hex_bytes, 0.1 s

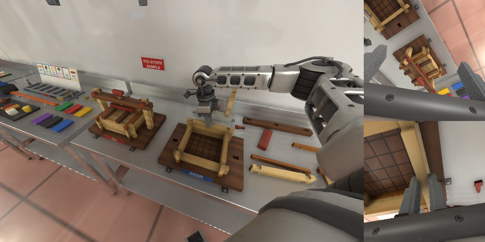R 120 379 409, 22 97 -8, 34 0 94, 13. L -119 -15 260, 0 100 0, -91 0 -43, 110. Base. Head -25 42. Camera 489, 0 67 74, 100 0 0

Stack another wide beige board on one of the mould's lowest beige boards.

800800800800800800BE0800800800800800800000800800800800800
